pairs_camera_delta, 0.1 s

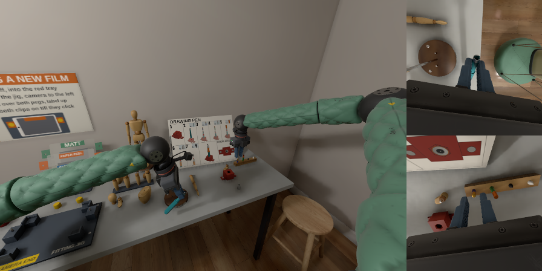R 213 118 905, 0 91 42, 91 -18 38, 22. L -84 218 558, 31 83 46, 19 42 -89, 11. Camera 555, 0 -91 -41

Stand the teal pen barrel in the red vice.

R: position x=+0 y=+0 z=+0 | L: position x=+37 y=-6 z=+13 rotation rx=+1.9 ry=-5.4 rz=-7.3 grip=-11
